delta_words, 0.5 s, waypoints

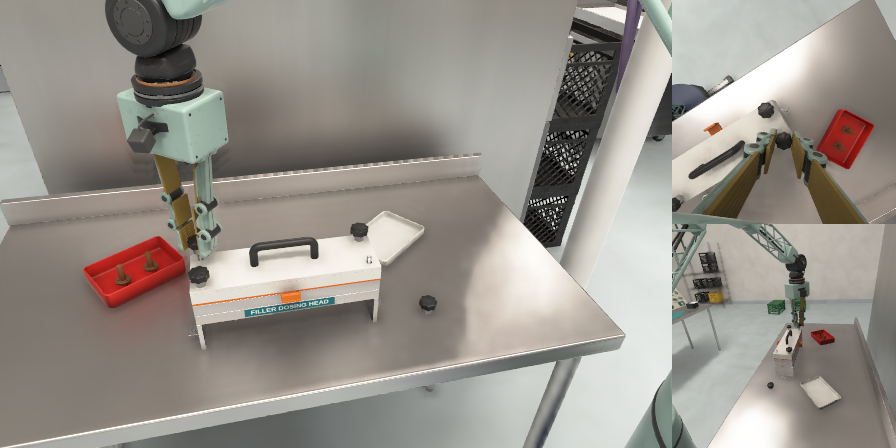R -220 479 649, 0 100 0, -89 0 45, 30. Base. Camera 1505, 1 57 82, 100 -1 0

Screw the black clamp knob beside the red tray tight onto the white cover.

R down 9 tipaway 0 close 29 B500500500
